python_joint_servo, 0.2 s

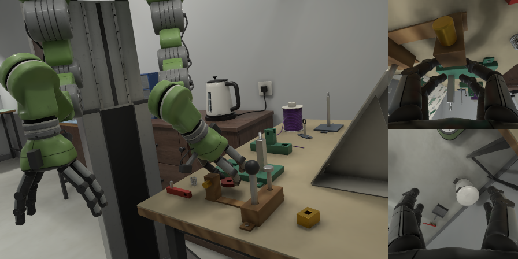R joints 17 -20 71 58 125 141 53, 461 -316 79, 0 0 -100, 57 82 0, 126, tips 18 -74 147, 18 74 147, -18 74 147, -18 -74 147. L joints -32 19 35 40 29 -148 87, 515 68 47, -3 58 -81, -100 -5 0, 37, tips 18 24 147, 18 -29 146, -18 -21 145, -18 20 145. Torso joints 711. Base. Camera 1053 -365 322, -82 52 -22, 55 82 -12
right.servo_j([0.303, -0.349, 1.247, 1.016, 2.188, 2.463, 0.916])
right.gripper.move(0.126)
right.move_thumb(0.018, -0.074, 0.147)
right.move_index(0.018, 0.074, 0.147)
right.move_middle(-0.018, 0.074, 0.147)
right.move_ring(-0.018, -0.074, 0.147)
left.servo_j([-0.559, 0.326, 0.608, 0.706, 0.500, -2.580, 1.524])
left.gripper.move(0.037)
left.move_thumb(0.018, 0.024, 0.147)
left.move_index(0.018, -0.029, 0.146)
left.move_middle(-0.018, -0.021, 0.145)
left.move_ring(-0.018, 0.020, 0.145)
torso.move(0.711)
base.move(0.000, 0.000, 0.000)

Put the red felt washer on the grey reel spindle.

right.servo_j([0.303, -0.352, 1.248, 1.018, 2.189, 2.463, 0.916])
left.servo_j([-0.563, 0.210, 0.818, 0.729, 0.603, -2.743, 1.545])
left.gripper.move(0.022)
left.move_thumb(0.018, 0.020, 0.146)
left.move_index(0.018, -0.023, 0.146)
left.move_middle(-0.018, -0.020, 0.145)
